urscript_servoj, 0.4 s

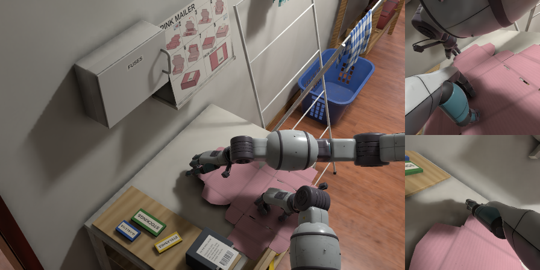R joints 54 13 -49 72 13 -66 44, 821 -4 790, -1 0 -100, 100 1 -1, 0, tips 83 118 98, 33 100 130, 6 105 137. L joints 29 24 -51 116 -2 -82 56, 539 -5 803, 3 -4 -100, -100 1 -3, 37, tips 22 -29 153, 30 -85 154, 6 -88 154. Torso joints 543. Base. Camera 249 826 2094, 41 -55 -73, -80 -60 0
servoj([0.9360, 0.2241, -0.8578, 1.2596, 0.2272, -1.1433, 0.7641]) # right
rq_move(255) # right
set_thumb([0.083, 0.118, 0.098]) # right
set_index([0.033, 0.100, 0.130]) # right
set_middle([0.006, 0.105, 0.137]) # right
servoj([0.5078, 0.4252, -0.8872, 2.0254, -0.0318, -1.4331, 0.9749]) # left
rq_move(176) # left
set_thumb([0.022, -0.029, 0.153]) # left
set_index([0.030, -0.085, 0.154]) # left
set_middle([0.006, -0.088, 0.154]) # left
set_torso([0.543])
set_base([0.000, 0.000, 0.0000])

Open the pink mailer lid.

servoj([0.9403, 0.2393, -0.8457, 1.3271, 0.2353, -1.2015, 0.7622]) # right
set_index([0.034, 0.100, 0.130]) # right
servoj([0.5027, 0.4257, -0.8918, 2.0127, -0.0423, -1.4191, 0.9796]) # left
rq_move(169) # left
set_thumb([0.022, -0.028, 0.153]) # left
set_index([0.030, -0.088, 0.155]) # left
set_base([0.000, 0.000, -0.0001])
